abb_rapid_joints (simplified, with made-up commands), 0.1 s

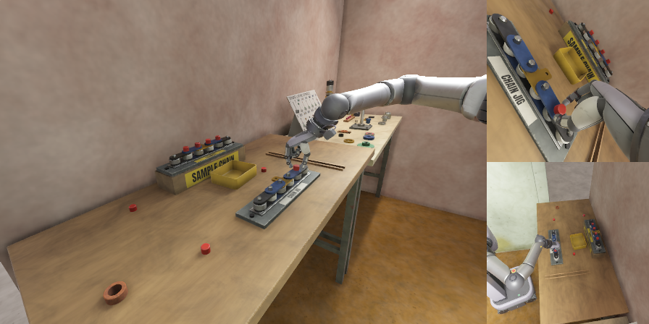R joints 94 65 82 119 -122 -66 62, 504 -170 64, -1 0 -100, 100 1 -1, 13, tips 12 21 104, 13 55 105, 6 37 53, -9 36 47. Torso joints 702. Base. Camera 376 466 340, 41 -83 -38, -91 -42 -6
MoveAbsJ [94.2,65.3,82.2,119.2,-122.1,-65.5,61.7], v10, fine, tool0;
g_MoveTo 12.6;
Set_thumb [12.2,21.2,104.0];
Set_index [13.0,55.3,105.2];
Set_middle [5.9,37.5,53.2];
Set_ring [-9.0,35.6,47.3];
Set_torso [701.9];
Set_base [0.0,0.0,0.0];

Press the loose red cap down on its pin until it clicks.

MoveAbsJ [95.0,65.2,82.6,119.2,-121.2,-66.1,61.3], v40, fine, tool0;
g_MoveTo 13.1;
Set_thumb [12.3,20.6,104.0];
Set_index [13.0,57.7,105.2];
Set_middle [5.9,36.5,58.2];
Set_ring [-9.0,34.6,51.3];
